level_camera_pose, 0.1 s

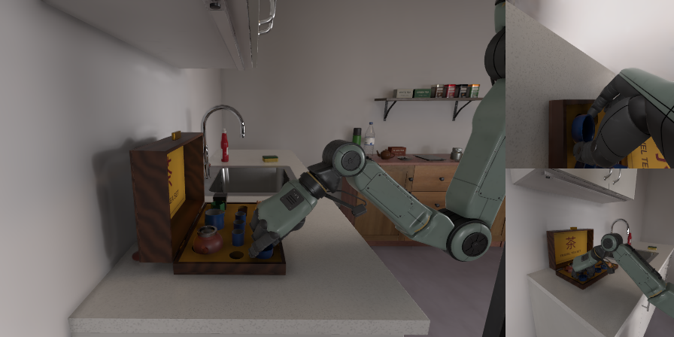R 26 309 536, -37 83 41, -73 2 -69, 29, tips 18 23 149, 19 88 150, 8 54 76, -14 52 67. Base. Camera 354, 0 23 97, 100 0 0
R507577384463583541427502431029t500500500i500500500m500500500r500500500 B500500500

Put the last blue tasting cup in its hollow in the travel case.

R507577384463583541427502431036t500494500i500507500m500499505r500498504
